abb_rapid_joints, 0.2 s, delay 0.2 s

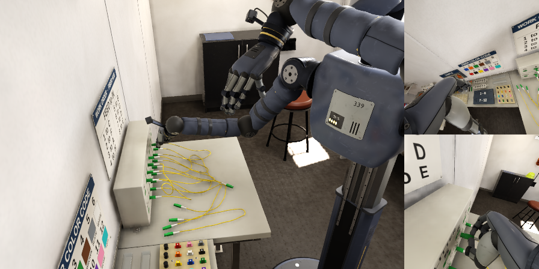R joints 10 32 18 83 -17 -86 105, 452 -663 1032, 36 -26 -90, -50 -87 5, 0, tips 17 36 106, 19 56 108, 7 45 63, -10 43 56, -22 42 51. L joints 128 5 -83 93 92 -97 88, 433 -86 1471, 0 0 -100, -100 0 0, 96, tips 15 12 123, 21 -106 124, 4 -106 125, -13 -107 122, -28 -104 102. Torso joints 911. Base. Camera 863 419 1787, -44 -73 -53, -84 54 -5
T_ROB_R: MoveAbsJ [10.1,31.8,18.4,83.3,-17.0,-86.1,104.6], vmax, fine, tool0;
T_ROB_R: g_MoveTo 0.0;
T_ROB_R: Set_thumb [17.2,35.8,106.5];
T_ROB_R: Set_index [18.7,55.8,108.4];
T_ROB_R: Set_middle [6.7,45.3,62.7];
T_ROB_R: Set_ring [-10.2,42.6,55.5];
T_ROB_R: Set_little [-22.1,42.1,50.7];
T_ROB_L: MoveAbsJ [128.5,5.5,-83.3,93.4,91.9,-96.8,88.2], vmax, fine, tool0;
T_ROB_L: g_MoveTo 96.0;
T_ROB_L: Set_thumb [15.1,12.0,123.1];
T_ROB_L: Set_index [21.1,-105.7,124.2];
T_ROB_L: Set_middle [4.0,-106.2,125.3];
T_ROB_L: Set_ring [-12.5,-106.9,121.6];
T_ROB_L: Set_little [-28.1,-104.4,102.2];
Set_torso [911.3];
Set_base [0.0,0.0,0.0];

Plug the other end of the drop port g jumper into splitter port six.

T_ROB_R: MoveAbsJ [11.7,32.0,17.8,81.2,-17.2,-85.3,104.5], vmax, fine, tool0;
T_ROB_R: g_MoveTo 0.1;
T_ROB_R: Set_thumb [19.5,54.4,95.0];
T_ROB_R: Set_index [22.7,37.8,94.5];
T_ROB_R: Set_middle [6.7,45.4,62.7];
T_ROB_R: Set_ring [-10.6,42.1,56.1];
T_ROB_R: Set_little [-21.7,42.1,50.6];
